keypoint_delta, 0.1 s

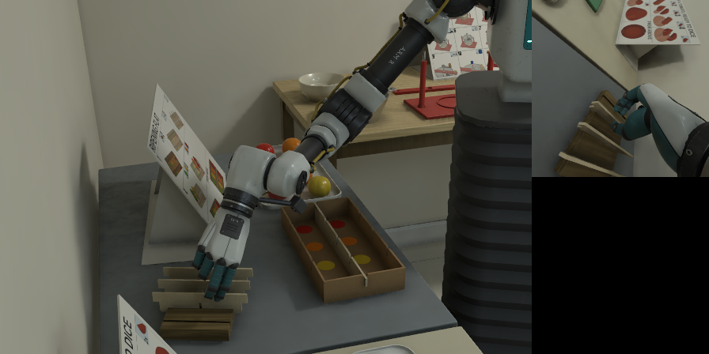R -120 682 1023, -39 92 4, -10 0 -100, 19, tips 15 30 124, 23 64 126, 6 64 125, -10 40 66, -21 39 59. Base. Camera 749, -2 42 91, 100 5 0

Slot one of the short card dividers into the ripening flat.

R500516500499500490501500509t500505500i500495500m500495500r500500500l500500500 B500500500
